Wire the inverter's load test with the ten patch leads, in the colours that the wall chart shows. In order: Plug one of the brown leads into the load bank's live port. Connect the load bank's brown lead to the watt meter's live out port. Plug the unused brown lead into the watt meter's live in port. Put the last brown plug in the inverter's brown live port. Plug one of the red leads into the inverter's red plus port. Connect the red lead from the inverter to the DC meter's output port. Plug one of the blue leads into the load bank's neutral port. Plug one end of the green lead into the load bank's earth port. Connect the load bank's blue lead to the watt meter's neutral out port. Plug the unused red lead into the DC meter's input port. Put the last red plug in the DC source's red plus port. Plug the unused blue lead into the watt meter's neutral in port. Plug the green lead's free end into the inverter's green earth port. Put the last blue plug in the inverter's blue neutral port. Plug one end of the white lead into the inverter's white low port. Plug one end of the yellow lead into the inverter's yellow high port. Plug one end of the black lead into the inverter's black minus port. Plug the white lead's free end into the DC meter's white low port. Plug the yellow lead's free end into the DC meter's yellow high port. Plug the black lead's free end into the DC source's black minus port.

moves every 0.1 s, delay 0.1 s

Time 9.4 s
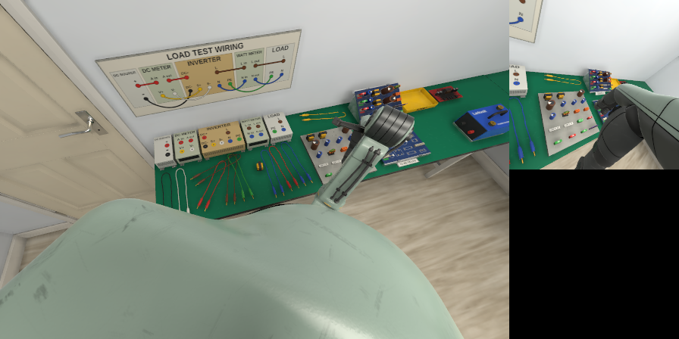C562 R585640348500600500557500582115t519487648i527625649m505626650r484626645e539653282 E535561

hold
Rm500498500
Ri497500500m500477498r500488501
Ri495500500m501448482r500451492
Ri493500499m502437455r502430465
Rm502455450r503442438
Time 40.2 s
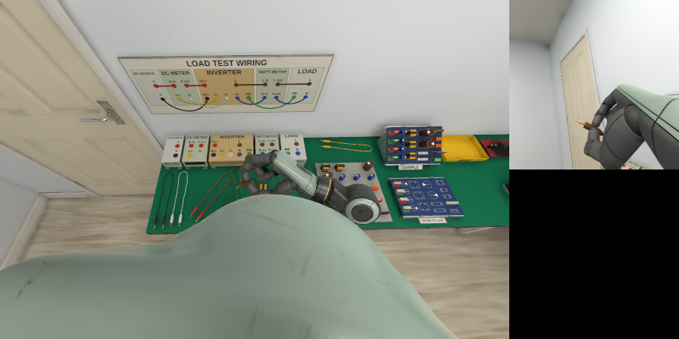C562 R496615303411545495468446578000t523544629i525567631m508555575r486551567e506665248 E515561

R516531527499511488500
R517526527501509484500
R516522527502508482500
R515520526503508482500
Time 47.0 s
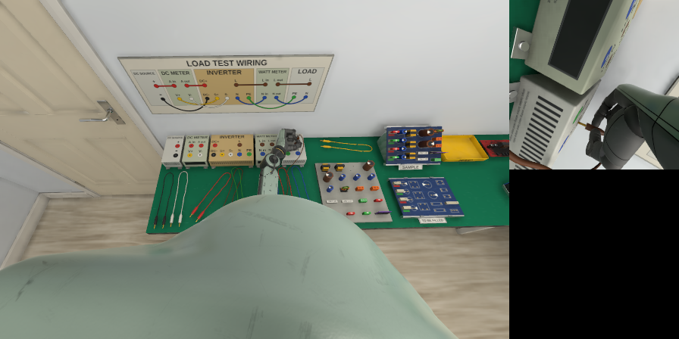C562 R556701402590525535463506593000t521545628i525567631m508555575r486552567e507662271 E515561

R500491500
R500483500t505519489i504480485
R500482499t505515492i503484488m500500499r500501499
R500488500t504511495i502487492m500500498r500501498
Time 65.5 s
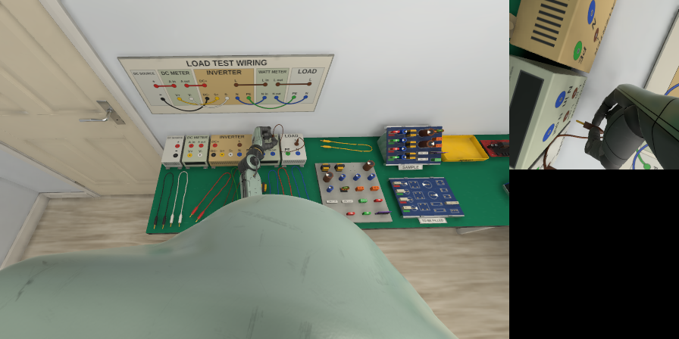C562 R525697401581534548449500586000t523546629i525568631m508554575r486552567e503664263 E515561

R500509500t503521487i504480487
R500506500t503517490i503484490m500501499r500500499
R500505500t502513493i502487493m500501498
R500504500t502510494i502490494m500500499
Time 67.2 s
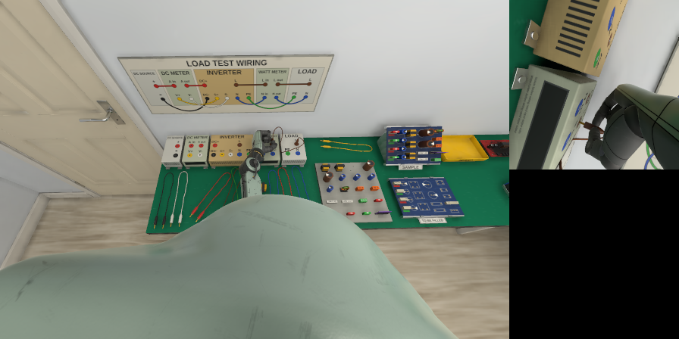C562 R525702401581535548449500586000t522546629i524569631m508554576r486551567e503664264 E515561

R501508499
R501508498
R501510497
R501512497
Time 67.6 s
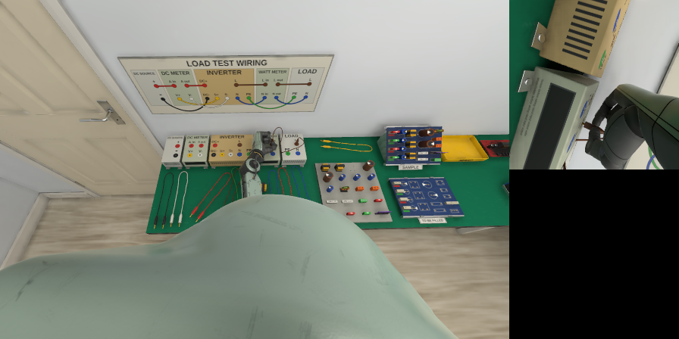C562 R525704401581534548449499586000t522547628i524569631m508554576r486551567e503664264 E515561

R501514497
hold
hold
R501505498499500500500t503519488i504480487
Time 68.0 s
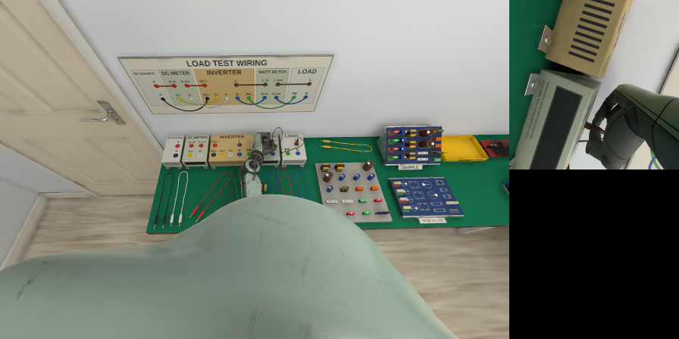C562 R525705401580534549449499586000t522547628i524569631m508554576r486551567e503664265 E515561

R500500500t501507496i501492496
Rt500499500i499500500
Ri500501500
R501500499t500499500i500501500
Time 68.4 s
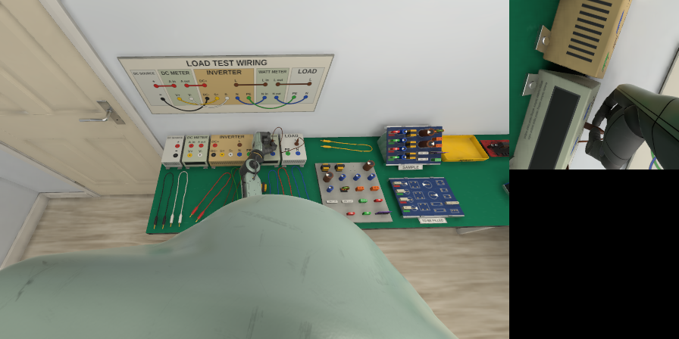C562 R525705401580535548449499586000t522545629i524569632m508554576r486551567e503664264 E515561

Rt500499500i500501500
Rt500497500i500503500
R500500500t500493500i499506499m500499504r500499504
R497499499i499506499m500499507r500499506
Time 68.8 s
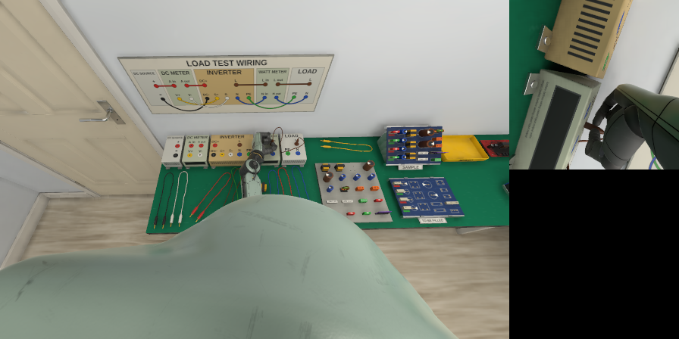C562 R525705400580535548449500586001t522543629i524572632m508554576r486551567e503664264 E515561

R494497497501500500500i500502499m500500507r500499506
R490493494m500500507r500499507
R485489491500500500500m500500506r500499506
R482483487497499501500m499499505r500499505
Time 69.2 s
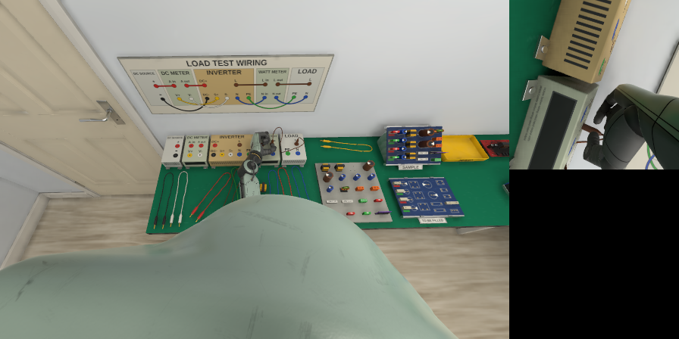C562 R522703399580534548449499586007t522538629i524576631m508553585r486549576e502664261 E515561

R480478486494498503500t501500500
R482478486491496504500
R484481486490494504500
R484482486489494504500
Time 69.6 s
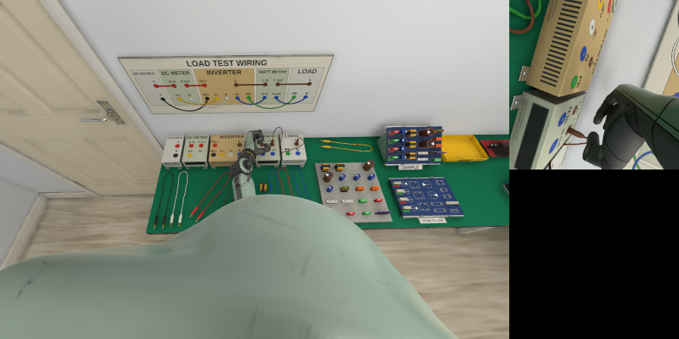C562 R513694392576543548444505583007t522538629i524576631m507552589r486549579e503665256 E515561

R482483482487493505500
R479485478485492506500
R478488476485492506500
R478491475485492506500
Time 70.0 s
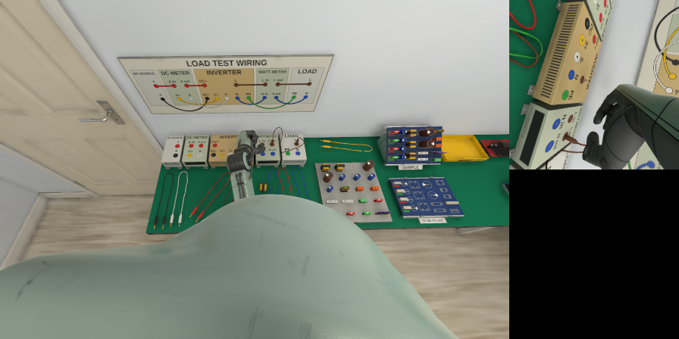C562 R503687382566560546433518572007t522538629i524576631m507552589r486549580e503665255 E515561

R479495475485493506500
R479497475485493506500
R479500474485493506500
R479502473485493506500
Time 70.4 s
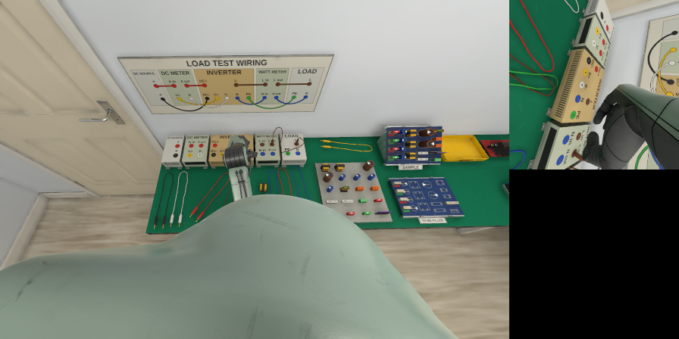C562 R493686370555574539423526559007t522538629i524576631m507552589r486549580e502665256 E515561

R479503474485493507500
R480504474485493507500
R480506474484492506500
R479508474484492506500
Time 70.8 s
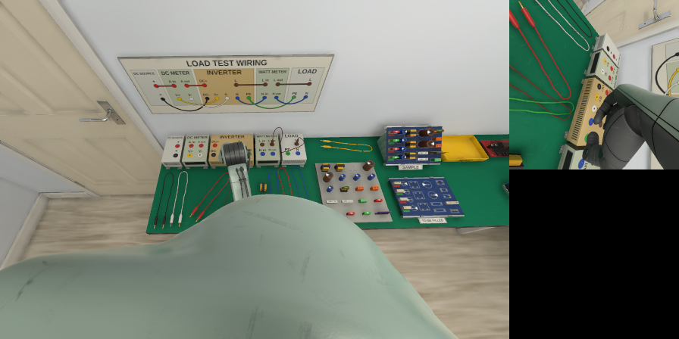C562 R484688359545585529416529545007t522538629i524576631m507552589r486549580e502665258 E515561

R479509474485493506500
R480509475485493506500
R480510475484493506500
R480512475485493506500
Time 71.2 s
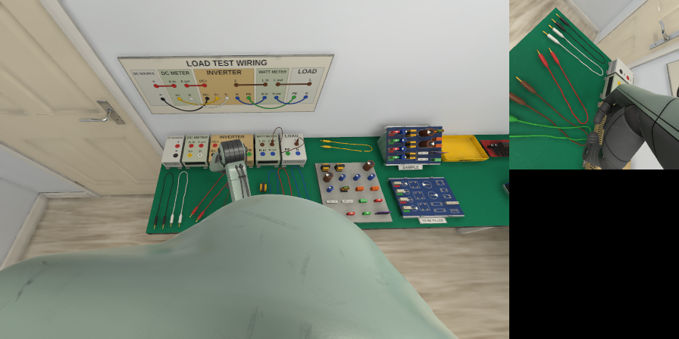C562 R473693345533594511408530526007t522538629i524576631m507552589r486549580e501664260 E515561

R480513475485493507500
R480513475485492507500
R481514475485492506500
R482515477486493506500
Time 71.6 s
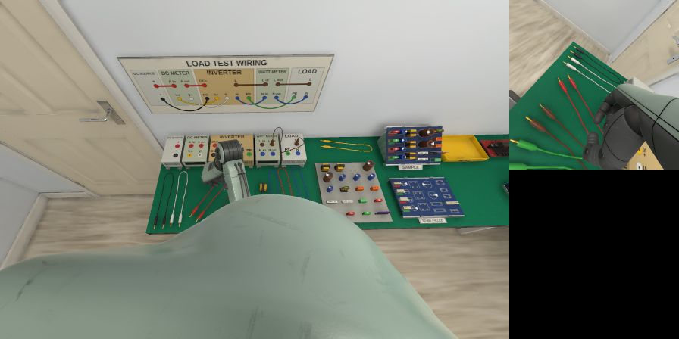C562 R465698335525597496404525510007t522538629i524576631m507552589r486549580e500664261 E515561

R484514481487494505500
R488513485490495504500
R492512490493497503500
R496509494495498502500
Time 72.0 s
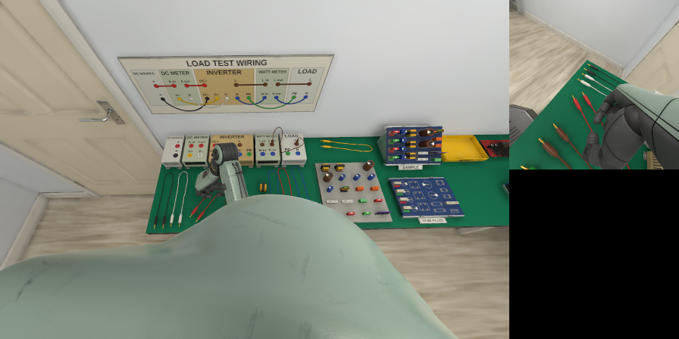C562 R458705326520596480402520497007t522538629i524576631m507552589r486549580e500664262 E515561

hold
hold
R500500500500501501500
R500500500
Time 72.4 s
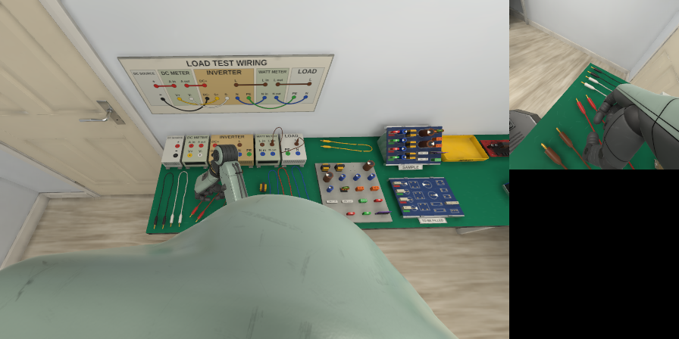C562 R457706325519596478402518495007t522538629i524576631m507552589r486549580e500664263 E515561

R500500500500500500500
R502503497499500500500
R507509490497500501500
R512515485495499501500
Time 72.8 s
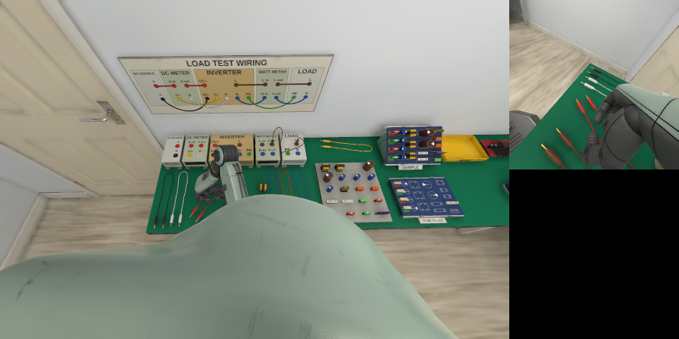C562 R458707324518596477402518496007t522538629i524576631m507552589r486549580e500664261 E515561

R514522482494499501500
R512525484494500502500
R507524489495500502500
R504521495497500501500
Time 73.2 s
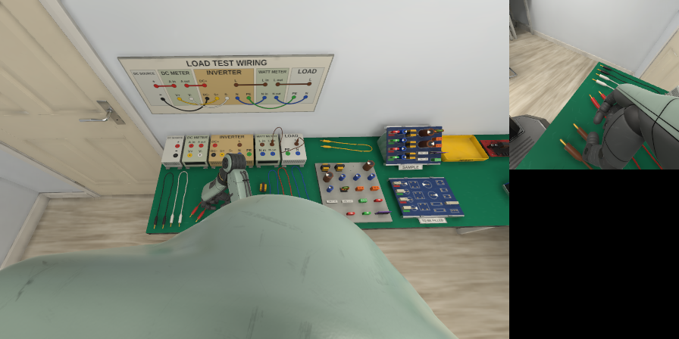C562 R463718316515593468401514493007t522538629i524576631m507552589r486549580e502665257 E515561

R501516499
R500510500
R500506500
R499504500500500501500
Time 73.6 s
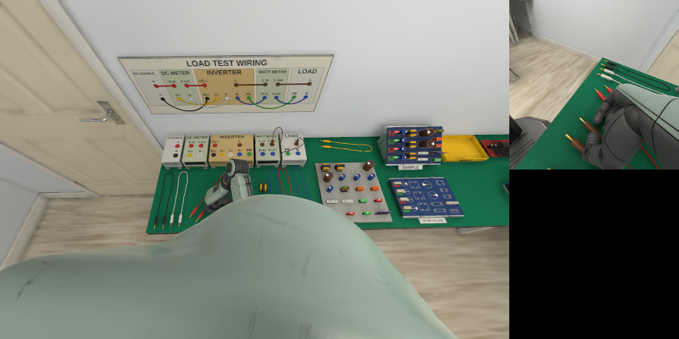C562 R464723315515593467401514493007t522538629i524576631m507552589r486549580e502665257 E515561

R497502501499500504500
R495500502499500506500
R494500502500500507500
R496500501500500505500
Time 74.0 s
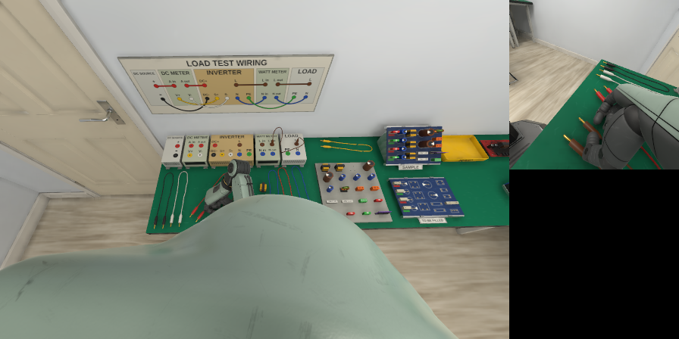C562 R462724316509594466401507493007t523538629i524576630m507552589r486549580e502665258 E515561

R498501500500500502500
R499502500
Rt499500500
hold
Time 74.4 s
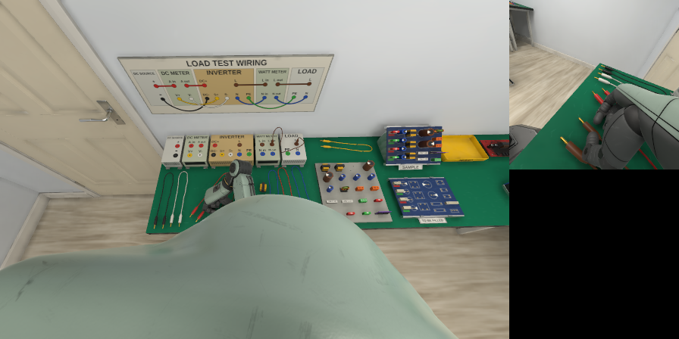C562 R461724316506594466400504493007t523537628i524576630m507552589r486549580e502665258 E515561

hold
hold
Rt499499500i500497500
Ri500495500
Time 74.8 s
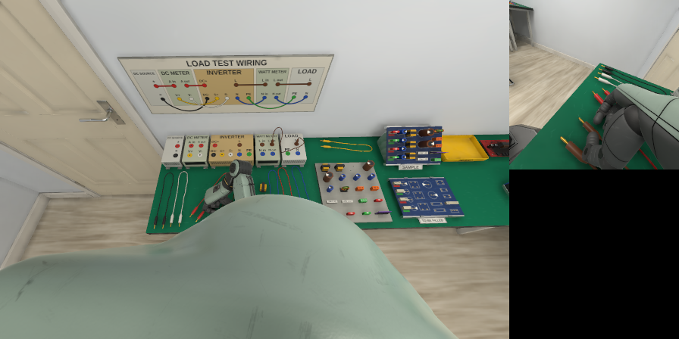C562 R461724316506594466400504493007t523537628i524576630m507552589r486549580e502665258 E515561

hold
Ri501495500
Ri501495500
Ri501495500
